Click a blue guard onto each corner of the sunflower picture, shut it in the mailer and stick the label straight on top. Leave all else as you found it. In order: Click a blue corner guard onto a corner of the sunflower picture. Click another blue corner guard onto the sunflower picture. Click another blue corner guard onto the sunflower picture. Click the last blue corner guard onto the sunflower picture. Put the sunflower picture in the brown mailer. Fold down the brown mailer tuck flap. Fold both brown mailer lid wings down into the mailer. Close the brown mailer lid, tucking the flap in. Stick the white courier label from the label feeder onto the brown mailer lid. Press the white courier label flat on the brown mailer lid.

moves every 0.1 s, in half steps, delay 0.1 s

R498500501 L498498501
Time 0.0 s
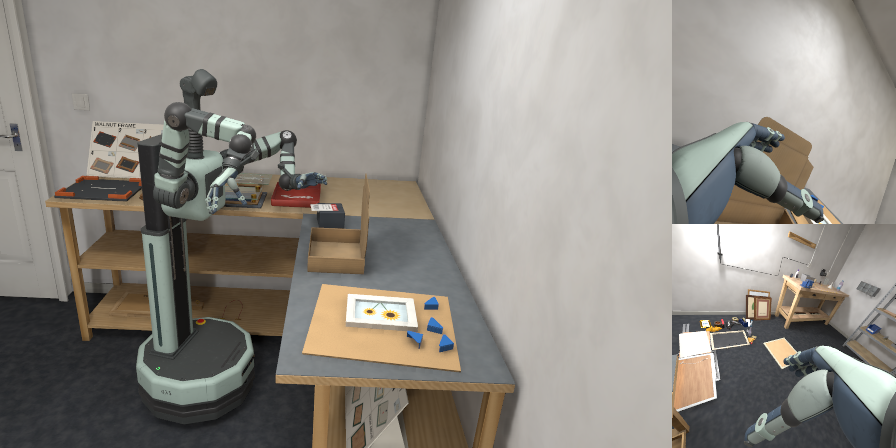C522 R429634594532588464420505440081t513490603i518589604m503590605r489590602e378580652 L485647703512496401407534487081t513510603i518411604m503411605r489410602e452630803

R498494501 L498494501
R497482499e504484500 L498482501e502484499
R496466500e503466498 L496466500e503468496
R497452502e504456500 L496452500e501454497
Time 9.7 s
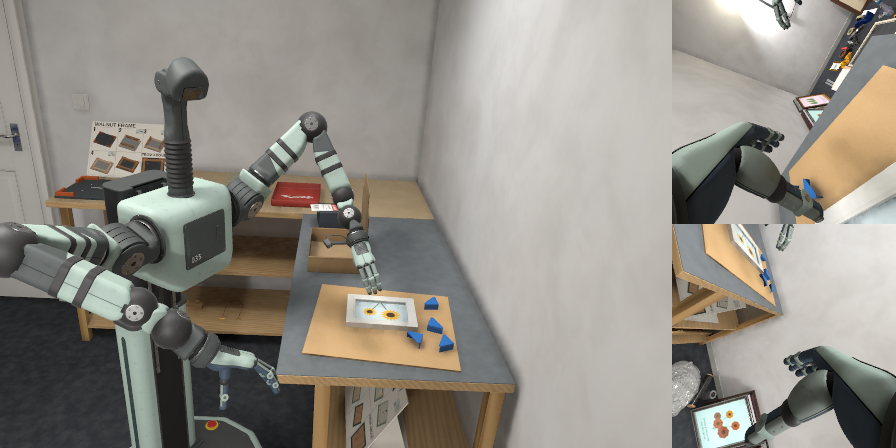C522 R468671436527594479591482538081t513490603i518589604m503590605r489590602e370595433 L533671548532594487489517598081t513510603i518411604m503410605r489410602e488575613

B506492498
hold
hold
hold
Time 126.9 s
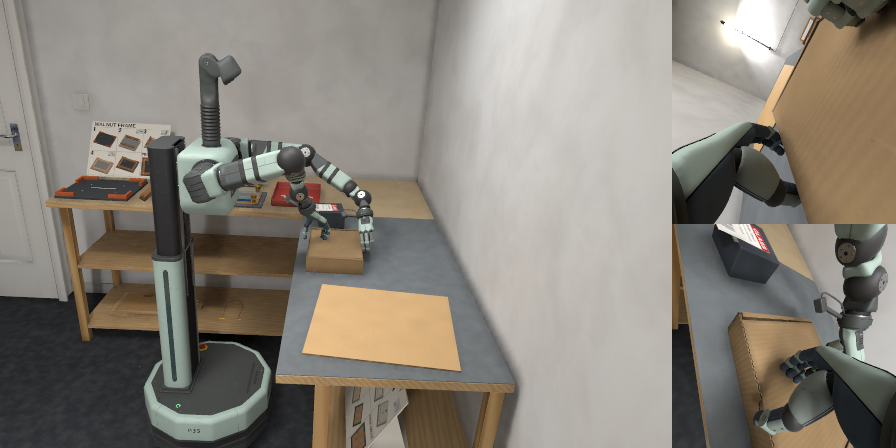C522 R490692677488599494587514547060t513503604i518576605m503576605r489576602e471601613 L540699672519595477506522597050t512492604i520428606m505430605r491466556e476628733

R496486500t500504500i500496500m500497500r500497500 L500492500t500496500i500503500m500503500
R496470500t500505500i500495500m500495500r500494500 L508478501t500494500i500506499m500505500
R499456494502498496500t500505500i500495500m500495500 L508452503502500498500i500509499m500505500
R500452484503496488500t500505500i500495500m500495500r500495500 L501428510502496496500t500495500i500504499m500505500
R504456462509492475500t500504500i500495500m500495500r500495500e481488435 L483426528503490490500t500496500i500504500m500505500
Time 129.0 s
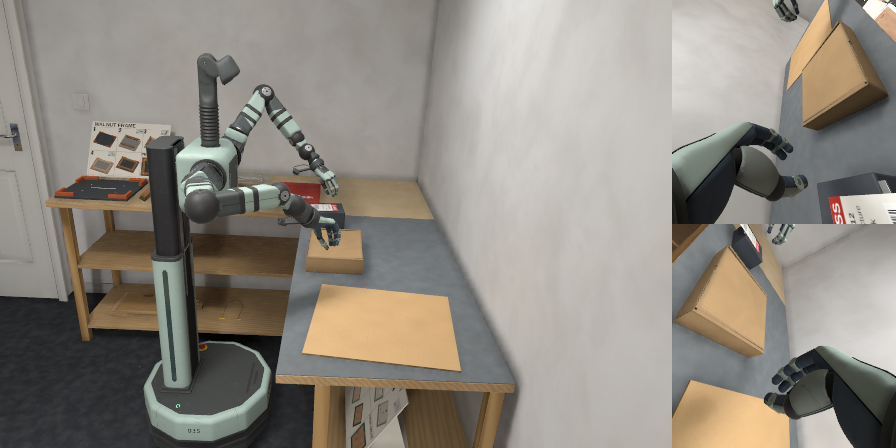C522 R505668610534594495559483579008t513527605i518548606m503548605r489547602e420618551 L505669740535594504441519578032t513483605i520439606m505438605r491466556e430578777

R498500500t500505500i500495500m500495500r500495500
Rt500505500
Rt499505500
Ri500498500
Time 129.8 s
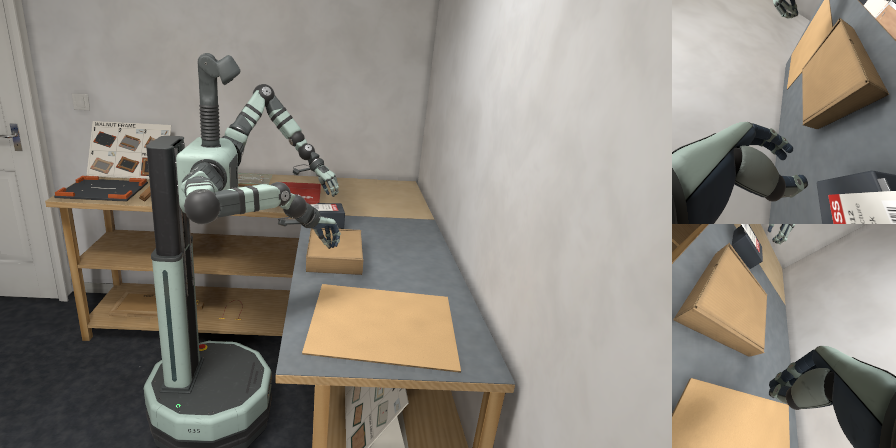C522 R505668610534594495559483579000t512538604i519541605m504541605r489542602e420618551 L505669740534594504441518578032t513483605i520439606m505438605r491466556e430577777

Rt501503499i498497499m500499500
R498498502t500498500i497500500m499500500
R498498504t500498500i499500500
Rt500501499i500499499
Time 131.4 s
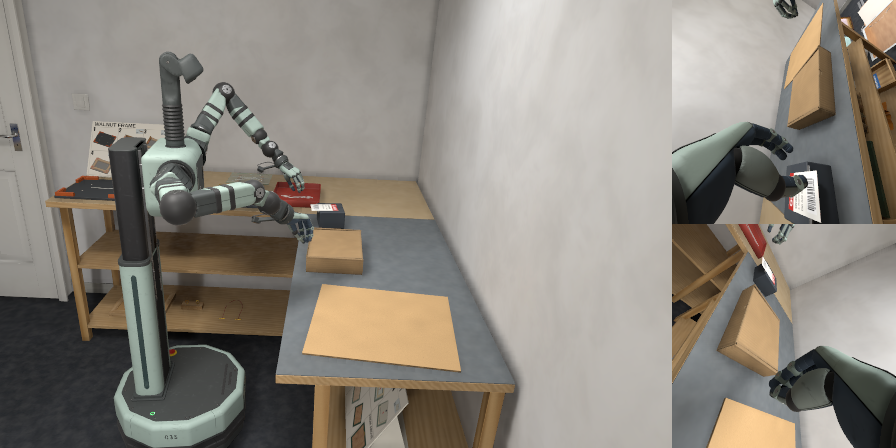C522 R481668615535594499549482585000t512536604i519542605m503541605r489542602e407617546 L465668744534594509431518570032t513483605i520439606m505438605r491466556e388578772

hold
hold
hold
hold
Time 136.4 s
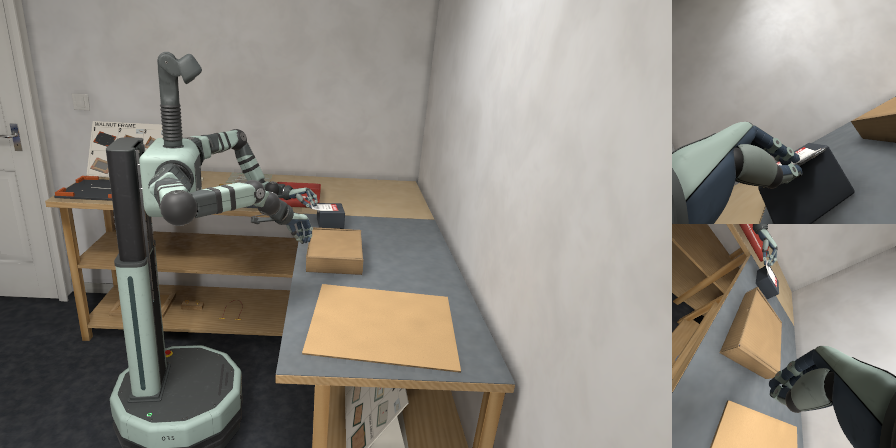C522 R482668616534594499549483586000t512536603i519542605m503541605r489542602e407617546 L486689754566563459429569491002t513469606i520457606m505451606r491466556e398628786

Lt501488495i498506498m500507496r500500498
Lt502483492i497509496m499510495r500500497
Lt502482493
Lt501484494i498510496m499509496r500500498
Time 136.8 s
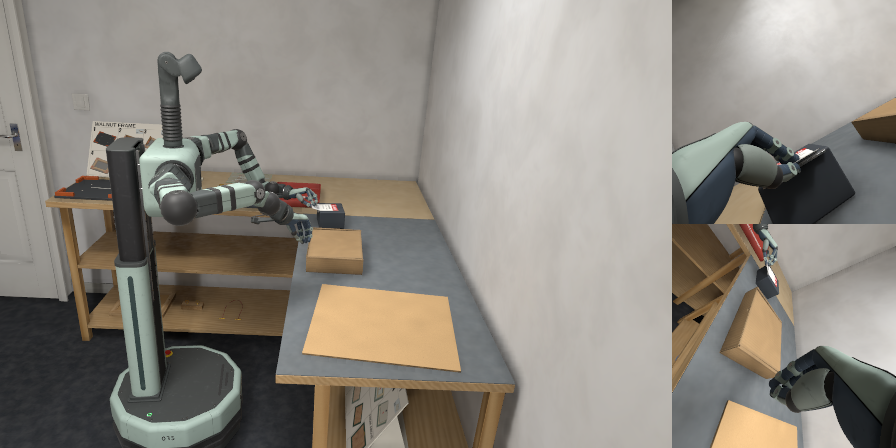C522 R482668616534594499549483586000t512536603i519542605m503541605r489542602e407617546 L486689754566563459429570491000t513466604i519457606m505452605r491466553e399628786

Lt502486494r500500498
Lr500500498
Lr500500498
Lr500500498
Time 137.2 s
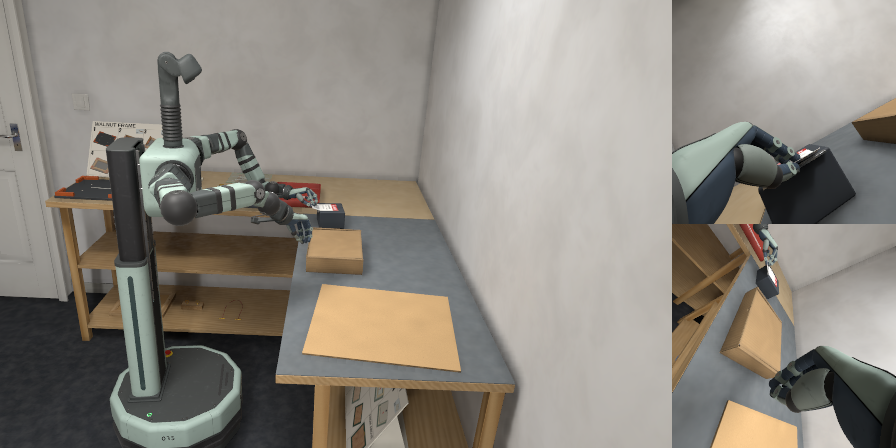C522 R482668616534594499549483586000t512536603i519542605m503541605r489542602e407617546 L486688754567562459429570491000t513466604i521458605m505453605r491466551e399628786

R500498502
R504500507t501503499 L496496501t502485494r500499498
R511502513502500500500 L496488501
R515504516 L496480501
R512502517502500499500 L494472500i496510496m500506497r500499498
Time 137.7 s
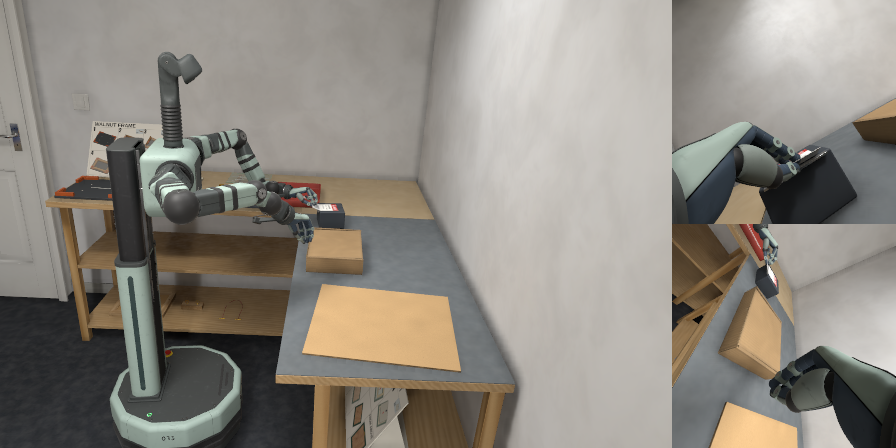C522 R485669617534594500549482586000t512536603i519542605m503541605r489542602e409616547 L486687754566563459429569491000t513466604i521458606m505454605r491465549e397626787

R511502515502500499500 L494464499
R513502516504500501500 L497458497500500502500t501491497i497507497m500503499
R518504517504500501500 L502446499499500506500r500499499
R521506522 L506432500498500508500
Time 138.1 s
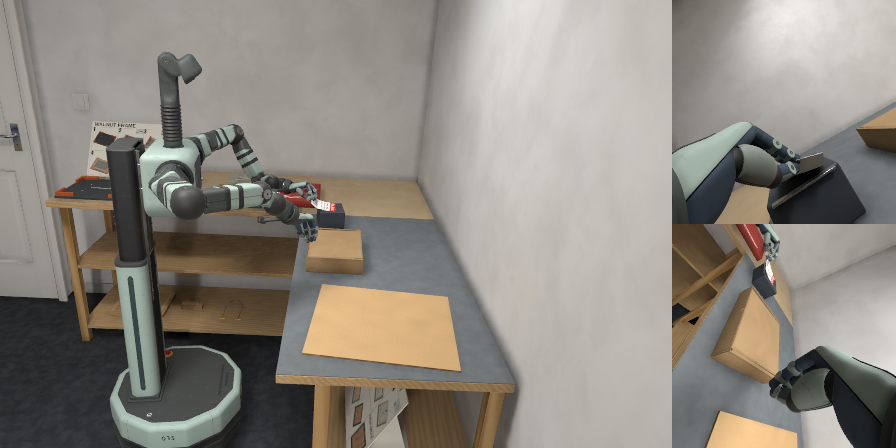C522 R488669621534594502549481585000t512536603i519542605m503541605r489542602e414614550 L486680754565564459428568491000t513466604i521460605m506454605r491464547e393620788

R521506524502500499500 L507422498500500510500t502489496i498504498e461452507
R523506524504500499500 L506424491499502512500e464452503
R523504524504500499500 L510440469
R525506525504500499500 L514462444499500506500
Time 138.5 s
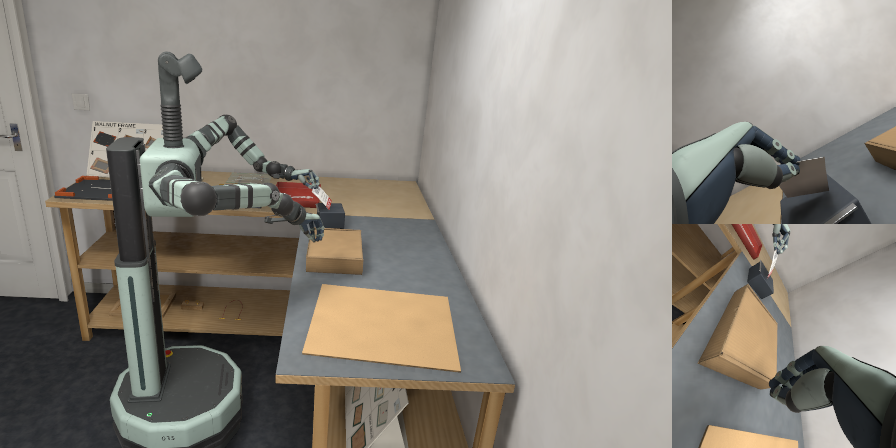C522 R493671626534594504549479585000t512536603i519542605m503541605r489542602e420612554 L488665753561568458423563491000t512466604i520461605m505454605r491464546e386610789

R527506525504502499500 L520482419
R525506525504502501500 L522496404500502500500
R525504525504500499500 L519504398
R523506524504500499500 L519502398t504489496m499504498
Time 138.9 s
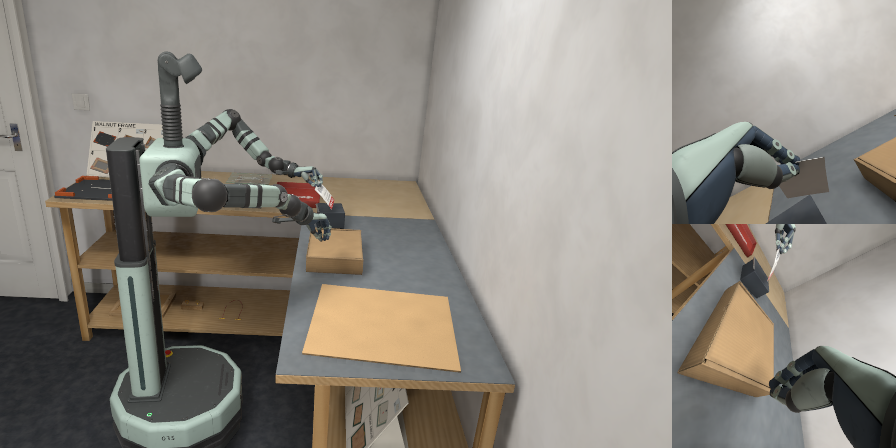C522 R499672632533594506550477584000t512536603i519542605m503541605r489542602e426611559 L492662736559569458422562491000t512466604i520461605m505454605r491464546e398606783

R522506526504502499500 L519502398
R522506526 L519502400500500498500
R524504527502502499500 L519504400
R524504527504502499500 L521504398500502498500e566506440
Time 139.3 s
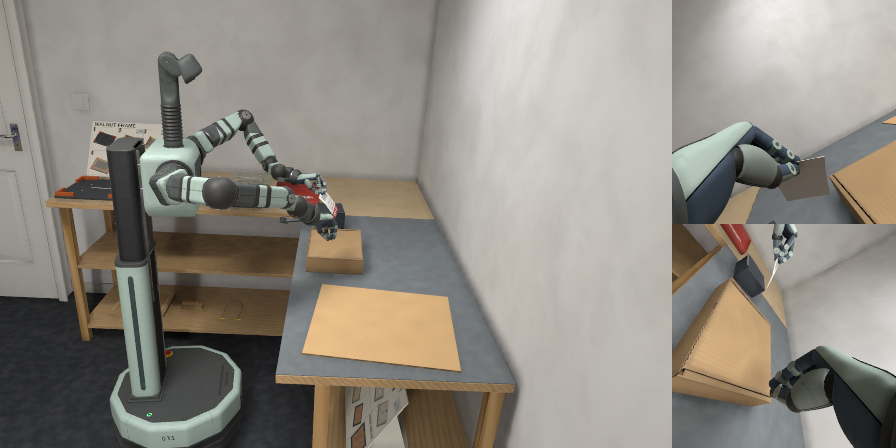C522 R504674637534594508550475583000t512536603i519542605m503541605r489542602e432611564 L497663714559568458422562491000t512466604i520460605m505454605r491464546e413604772

R523504524506500501500 L521502398
R523506524505500503500 L519502400
R524506527507500504500 L519502400
R524506527508502502500 L518504402
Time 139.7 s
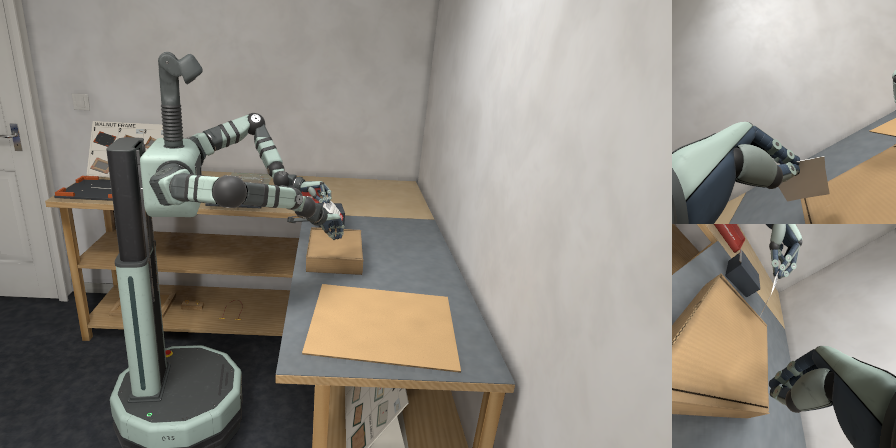C522 R510676643532594512551472581000t512536603i519542605m503541605r489542602e436613569 L501664692560568457423563492000t512466604i520460605m505454605r491464546e425605758

R523504524508500502500 L517512414499502498500
R522504526509500504500 L514524429499502496500e537536441
R523504524509500504500 L504542458501500494500e531542452
R521504524507500504500 L495554480502500492500e525544457
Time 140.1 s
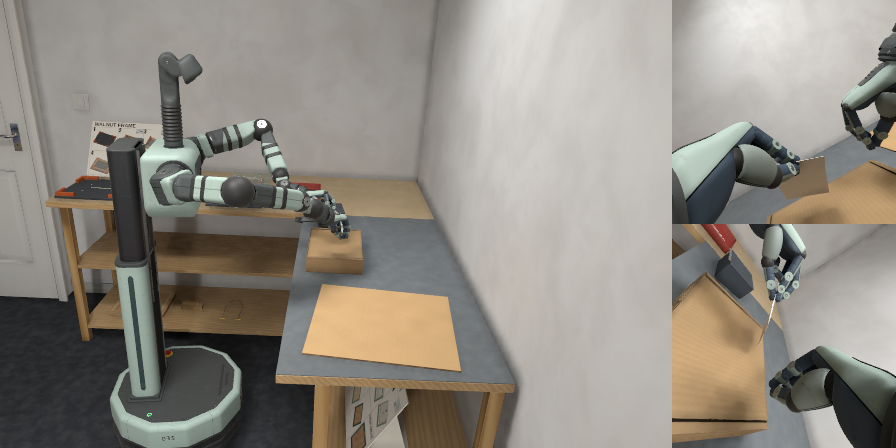C522 R515677648530594518552469579000t512536603i519542605m503541605r489542602e441615575 L505668675560567456424564493000t512466604i520460605m505454605r491464546e433611745

R517504521507500504500 L484558496
R514502518507500506500 L482556500500500494500
R512502517507500506500 L480552499
R515502516509500504500 L482548500501500496500
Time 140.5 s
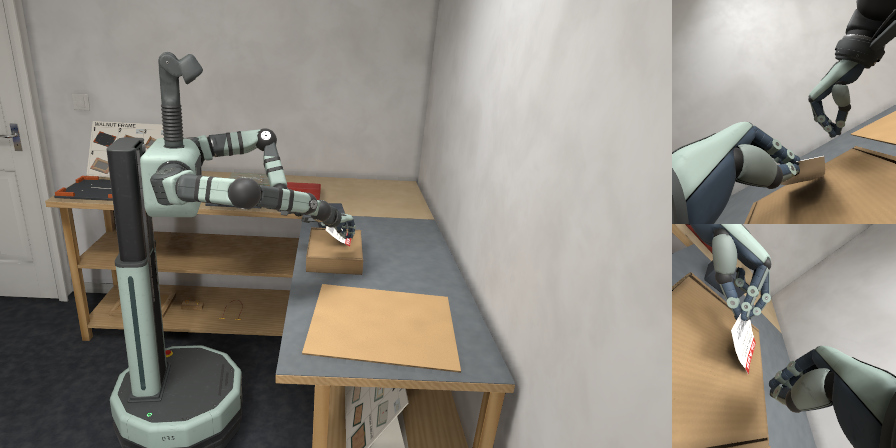C522 R519678652527594522553467578000t512536603i519542605m503541605r489542602e443616578 L503679673563565457426567493000t512466604i520460605m505454605r491464546e436617740

R515504516509500504500 L485540500
R513502516507500504500 L489528501
R505502512503500503500 L494514500
R501498504
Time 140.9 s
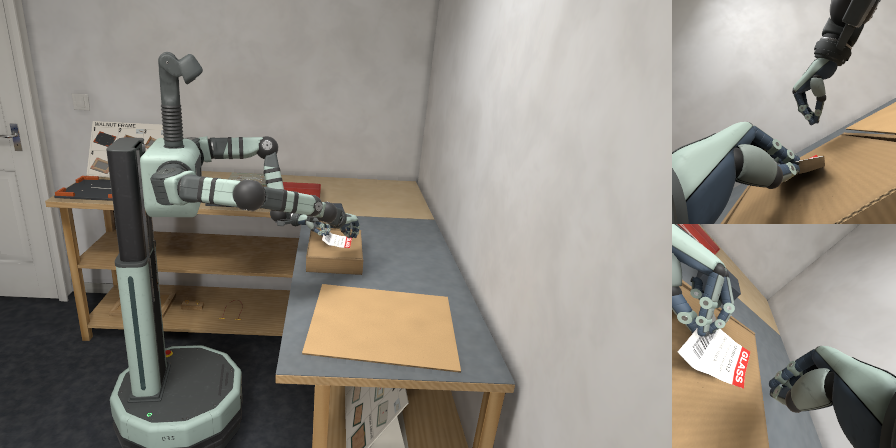C522 R522679655523593528554464576000t512536603i519542605m503541605r489542602e446619582 L500688673564564457427568493000t512466604i520460605m505454605r491464546e438623734

hold
hold
hold
hold
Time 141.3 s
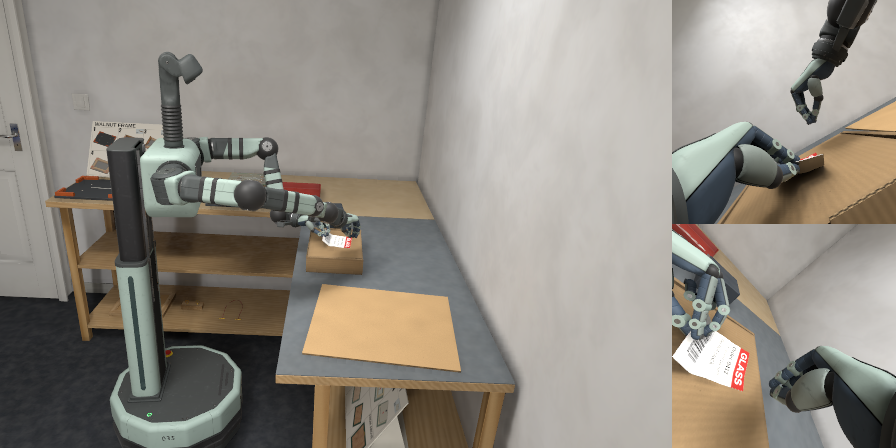C522 R523679655523593528554464576000t512536603i519542605m503541605r489542602e446619582 L500688673564564457427568493000t512466604i520460605m505454605r491464546e438623734

hold
hold
L497500503
hold
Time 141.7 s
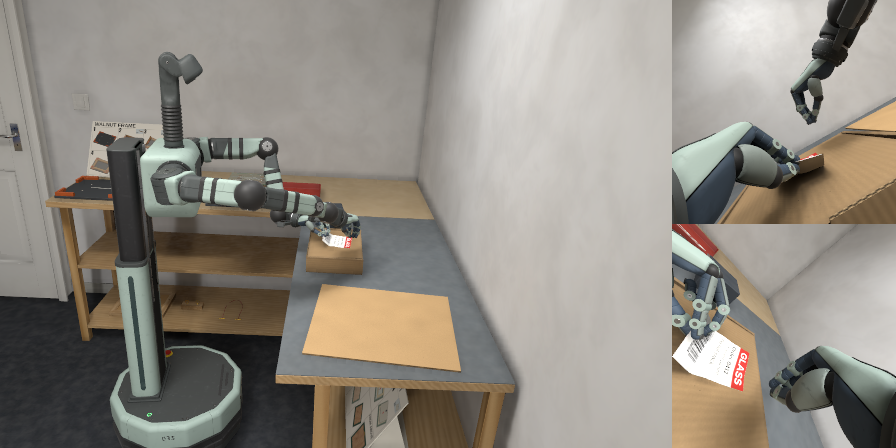C522 R523679655523593528554464576000t512536603i519542605m503541605r489542602e446619582 L500688673564564457427568493000t512466604i520460605m505454605r491464546e438623734

L495500503
hold
hold
R494506523
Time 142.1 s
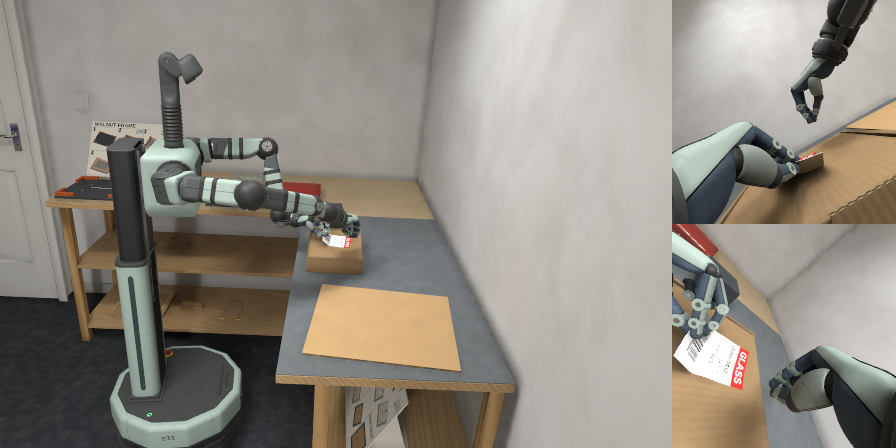C522 R523679655523593528554464576000t512536603i519542605m503541605r489542602e446619582 L500688673564564457427568493000t512466604i520460605m505454605r491464546e438623734

R490516547e514516528 L498498501499498498500
R486522563e517520537
R486524563e516522537 L498500501500500500500
R489526553 Lt505489495m500504497
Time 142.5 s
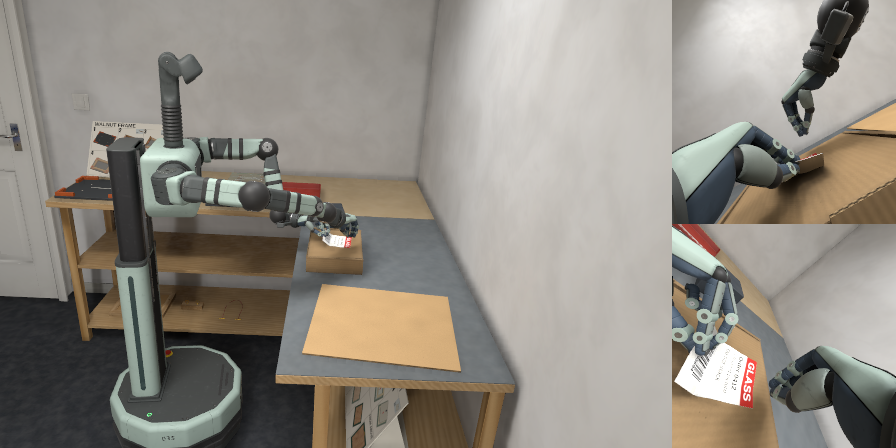C522 R521683667523593528554464576000t512536603i519542605m503541605r489542602e449622588 L500688673565563458428569493000t512466604i520460605m505454605r491464546e438623733

R490530541
R491532527
R494530517
R496526507
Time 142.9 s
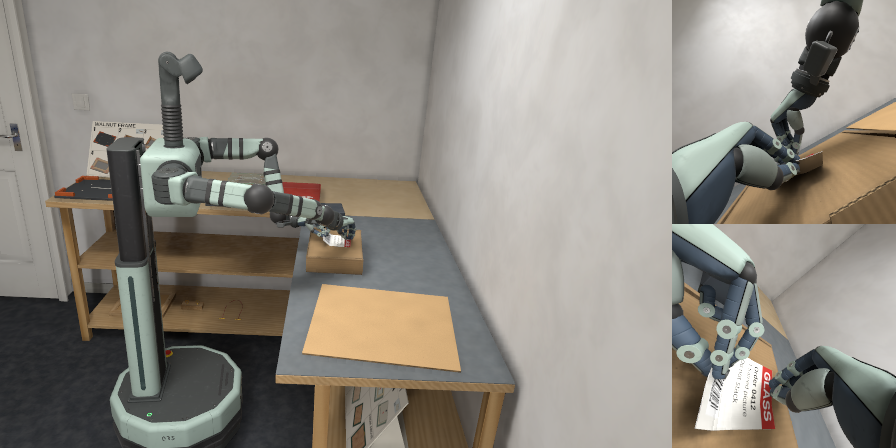C522 R520690673523593528554464576000t512536603i519542605m503541605r489542602e450626593 L500688673564564457428569493000t513466603i520460605m505455604r491464546e438623733

R497520503
R498512501
Rt502513495i498491497m501496498 L498498501
R498506500t504523488i498484493m501492496 Lt503489497m500502500
